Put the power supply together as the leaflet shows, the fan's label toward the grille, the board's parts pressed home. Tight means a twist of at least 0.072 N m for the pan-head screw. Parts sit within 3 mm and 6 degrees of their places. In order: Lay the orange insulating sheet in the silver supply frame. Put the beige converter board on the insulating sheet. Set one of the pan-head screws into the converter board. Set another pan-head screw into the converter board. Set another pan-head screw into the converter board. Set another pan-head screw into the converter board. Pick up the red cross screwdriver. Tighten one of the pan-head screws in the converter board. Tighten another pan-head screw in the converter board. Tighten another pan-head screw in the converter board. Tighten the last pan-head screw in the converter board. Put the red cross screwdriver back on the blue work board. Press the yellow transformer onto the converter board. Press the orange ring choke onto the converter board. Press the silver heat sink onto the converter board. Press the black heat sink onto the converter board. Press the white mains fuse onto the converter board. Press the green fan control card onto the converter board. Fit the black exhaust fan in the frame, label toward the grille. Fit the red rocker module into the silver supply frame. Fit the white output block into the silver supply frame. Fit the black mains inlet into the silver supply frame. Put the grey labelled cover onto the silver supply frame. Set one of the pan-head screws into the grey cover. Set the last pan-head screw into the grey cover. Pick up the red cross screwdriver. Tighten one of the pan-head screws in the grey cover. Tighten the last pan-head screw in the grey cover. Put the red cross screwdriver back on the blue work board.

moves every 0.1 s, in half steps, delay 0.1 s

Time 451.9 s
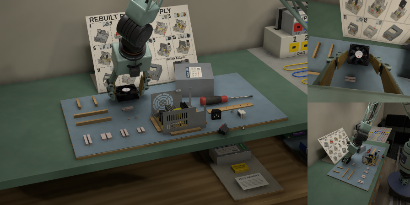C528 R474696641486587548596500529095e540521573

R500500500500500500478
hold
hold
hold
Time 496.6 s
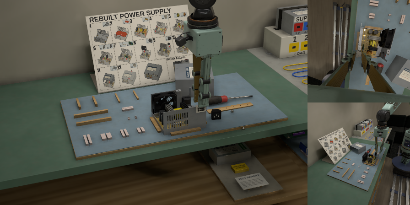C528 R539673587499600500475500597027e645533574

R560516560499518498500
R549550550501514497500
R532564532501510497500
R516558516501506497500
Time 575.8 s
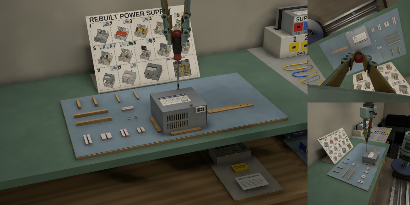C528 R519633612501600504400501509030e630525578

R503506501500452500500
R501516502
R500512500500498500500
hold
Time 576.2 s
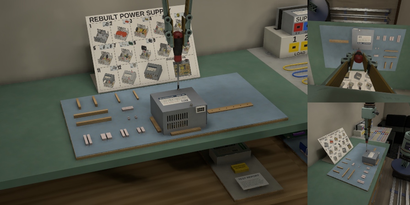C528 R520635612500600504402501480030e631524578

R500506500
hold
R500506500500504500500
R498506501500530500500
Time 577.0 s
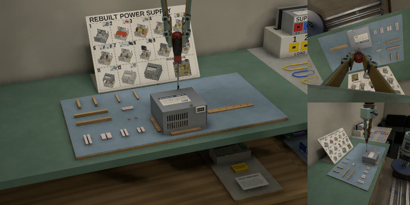C528 R519635612502600504403501525030e628527579

R496506500498582501500
R497506502499584503500
R497506502499584503500
R495506503499584503500
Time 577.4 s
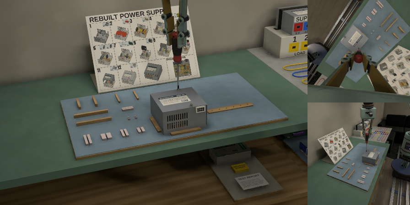C528 R518635612504600502436501577030e627529580

R496506505499584503500
R498506504499584503500
R498506504500584504500
R498506504500584504500
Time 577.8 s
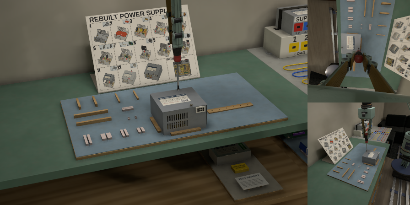C528 R518635613505600499494501600030e626531582

R500506504502584503500
R500506504502586503500
R502506503502584503500
R502506503501584502500
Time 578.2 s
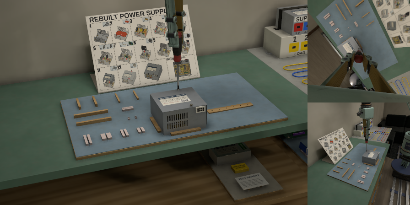C528 R519635614503600497555501584030e627529583

R502506503501586502500
R502506503501586502500
R504506502503584501500
R503506501503580501500
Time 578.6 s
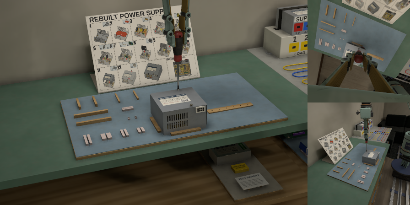C528 R520635614500600495594501535030e630527583

R504506500503580501500
R504506500503582501500
R504506500502582499500
R503506498502582499500
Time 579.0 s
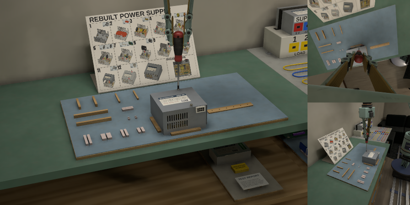C528 R521635614497600496597502475030e633524582

R502506496502580499500
R502506495502578499500
R500506496502578499500
R498506497500580500500
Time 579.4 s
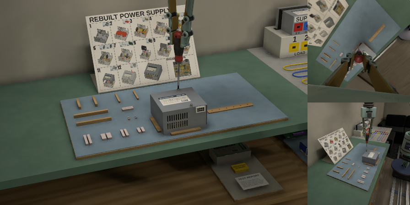C528 R521635613496600499566502425030e634522581

R499506498500580500500
R499502498500562500500
R499494498500532500500
R500490500500496500500
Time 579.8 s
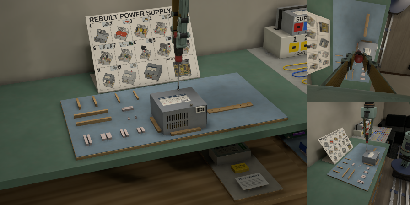C528 R521635613496600500522501402030e634522580

R499490503500456500500
R499496503500430500500
R499500503500424500500
R499500503500424500500
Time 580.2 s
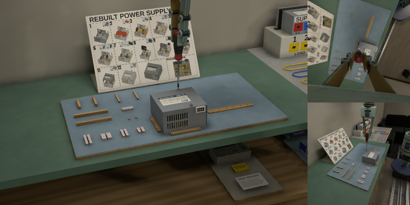C528 R521633613497600499555501417030e634522581

R498498504500422500500
R498498504500422500500
R498500504500422500500
R497500502500422500500
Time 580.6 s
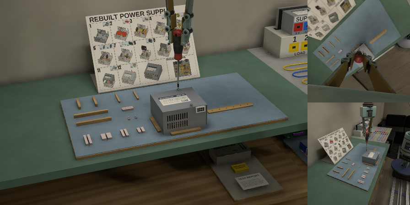C528 R520633614497600498593501462030e633524582

R498500501500422500500
R498500501500422500500
R496502500500422500500
R496502500500420500500
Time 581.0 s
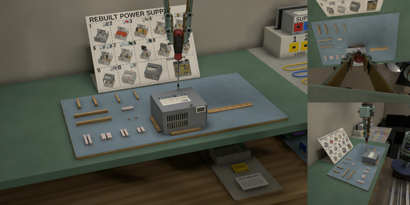C528 R520633614499600496598502522030e631526583

R497500499500418500500
R497498499500418500500
R496500498502418499500
R496500498502418499500
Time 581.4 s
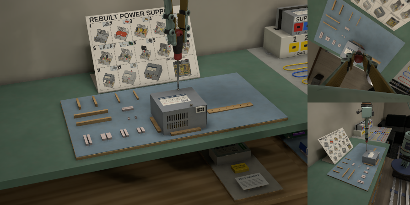C528 R519633614501600497566502575030e629528582

R498500497500418500500
R499500498500420500500
R498500497500420500500
R498500497500418500500
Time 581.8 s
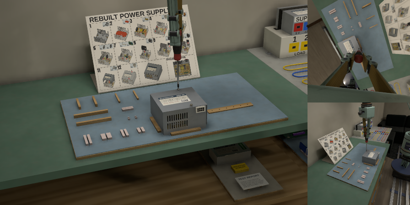C528 R519633613503600498510501599030e627529582

R500500496502418499500
R500500496502420499500
R500498496500418500500
R501500497500418500500
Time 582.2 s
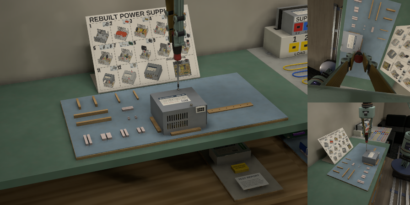C528 R518633612504600501450501586030e627528580

R503500498500418500500
R502498496500418500500
R502498496500420500500
R503498498500420500500
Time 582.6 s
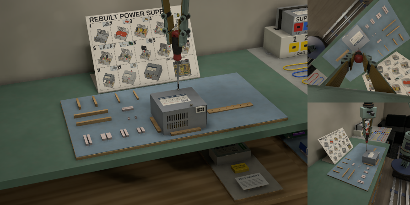C528 R519633612503600503408501540030e629526579

R503500501500420500500
R503500501500430500500
R502508499500458500500
R502514499
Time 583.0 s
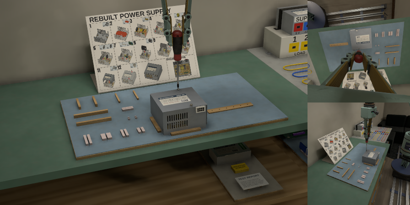C528 R519634612501600504401501486030e630525578

R500512500
hold
hold
R498506501500536500500
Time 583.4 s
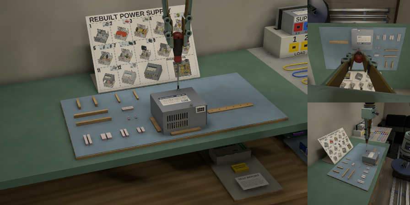C528 R519635611501600504401501484030e630525578

R498506504497572499500
R496506505497582499500
R498506504498582501500
R497506499501582502500
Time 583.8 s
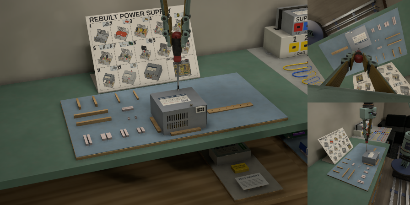C528 R519635612502600502408502539030e628527580

R496506500501582502500
R494506501498582501500
R495506503499584503500
R497506502499586503500
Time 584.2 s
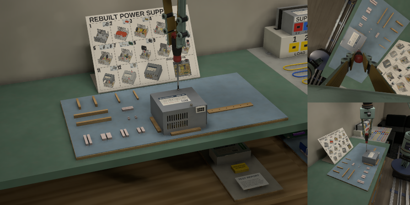C528 R518635613504600500448502586030e627529581

R498506504500586504500
R498506504500584504500
R498506504500584504500
R498506504502584503500
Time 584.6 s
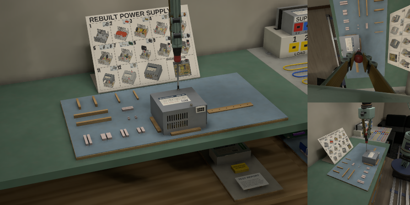C528 R518635613503600498510501599030e627529582

R500506504502584503500
R500506504502584503500
R502506503502584503500
R502506503501582502500
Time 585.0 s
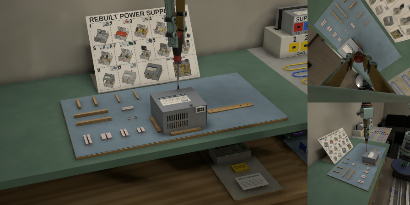C528 R519635614502600497567501574030e628528583

R502506503501582502500
R502506503501582502500
R503506501503582501500
R504506500503582501500
